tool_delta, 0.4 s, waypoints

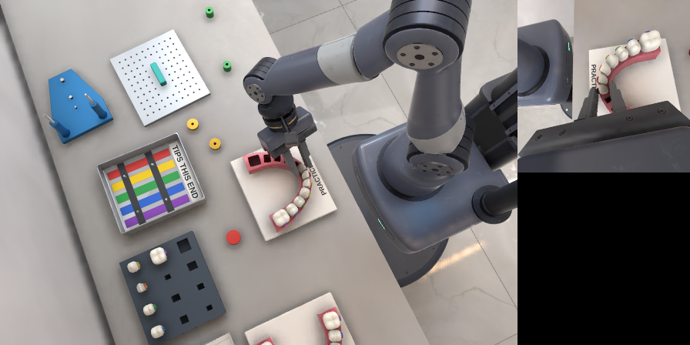R 93 951 288, 35 79 -50, -82 0 -57, 24. Base. Camera 1868, 0 96 27, 100 0 0

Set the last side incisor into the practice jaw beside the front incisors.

R527540467499500502508 B500500500
